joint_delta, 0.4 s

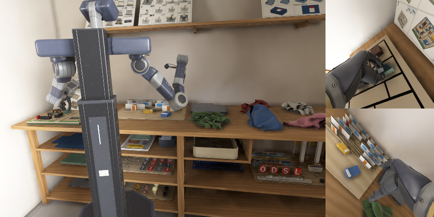R joints 94 46 -43 110 61 -102 -15, 352 -462 223, 0 0 -100, 100 0 0, 96, tips 15 -12 123, 21 106 124, 4 106 125, -13 107 122, -28 104 102. L joints 36 52 -49 56 1 -88 82, 593 433 52, 2 -2 -100, -18 -98 2, 19, tips 14 -30 125, 24 -63 125, 6 -64 125, -10 -43 56, -22 -41 51. Torso joints 557. Base. Camera -1102 -239 477, 96 -7 -26, -8 -100 -3

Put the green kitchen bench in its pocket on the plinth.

L499500500498500501501502t500502500i500498500m500498500r500500500l501501501 B500500500
